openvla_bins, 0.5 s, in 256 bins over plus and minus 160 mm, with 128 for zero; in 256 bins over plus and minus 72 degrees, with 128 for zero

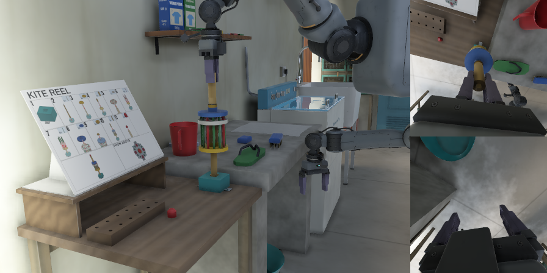R 447 218 1572, 3 98 21, 95 -9 30, 94. L 23 -188 1243, 3 98 21, 38 -20 90, 25. Base. Camera 1147, -3 -98 -21

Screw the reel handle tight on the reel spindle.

128 128 128 128 128 128 255 128 128 128 131 228 149 0 128 128 128
